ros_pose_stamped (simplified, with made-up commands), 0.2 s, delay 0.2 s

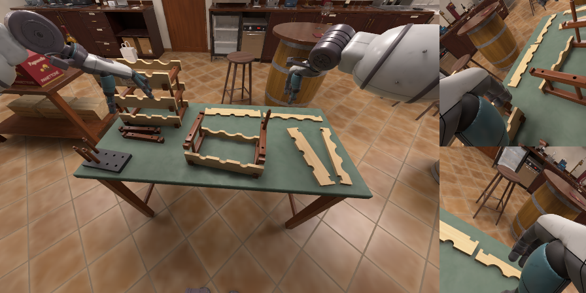R 832 -254 233, 3 -3 -100, 100 -6 3, 51, tips 21 22 153, 29 94 154, 6 94 154. L 668 375 276, 0 0 -100, -76 65 0, 119, tips 21 14 152, 30 -130 154, 5 -130 154. Base. Head 5 50. Camera 210 7 593, 64 5 -77, 8 -100 0
right_pose: {position: {x: 0.8320, y: -0.2538, z: 0.2329}, orientation: {x: 0.728, y: 0.685, z: 0.002, w: 0.020}}
right_gripper: {position: 0.0511}
right_thumb: {thumb_x: 0.0212, thumb_y: 0.0224, thumb_z: 0.1531}
right_index: {index_x: 0.0295, index_y: 0.0938, index_z: 0.1545}
right_middle: {middle_x: 0.0056, middle_y: 0.0941, middle_z: 0.1543}
left_pose: {position: {x: 0.6680, y: 0.3750, z: 0.2762}, orientation: {x: -0.421, y: 0.907, z: 0.001, w: 0.000}}
left_gripper: {position: 0.1190}
left_thumb: {thumb_x: 0.0214, thumb_y: 0.0142, thumb_z: 0.1517}
left_index: {index_x: 0.0298, index_y: -0.1296, index_z: 0.1536}
left_middle: {middle_x: 0.0055, middle_y: -0.1300, middle_z: 0.1545}
base: {forward: 0.0000, left: 0.0000, turn_left: 0.000}
head: {pan: 0.084, tilt: 0.874}

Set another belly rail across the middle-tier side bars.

right_pose: {position: {x: 0.8974, y: -0.3089, z: 0.1703}, orientation: {x: 0.723, y: 0.690, z: 0.013, w: 0.021}}
right_thumb: {thumb_x: 0.0212, thumb_y: 0.0225, thumb_z: 0.1531}
right_index: {index_x: 0.0295, index_y: 0.0939, index_z: 0.1545}
right_middle: {middle_x: 0.0056, middle_y: 0.0940, middle_z: 0.1543}
left_pose: {position: {x: 0.6683, y: 0.3748, z: 0.2761}, orientation: {x: -0.421, y: 0.907, z: 0.001, w: 0.000}}
left_thumb: {thumb_x: 0.0212, thumb_y: 0.0138, thumb_z: 0.1522}
left_index: {index_x: 0.0295, index_y: -0.1296, index_z: 0.1535}
left_middle: {middle_x: 0.0054, middle_y: -0.1301, middle_z: 0.1544}
base: {forward: -0.0001, left: -0.0001, turn_left: 0.000}
head: {pan: 0.082, tilt: 0.873}
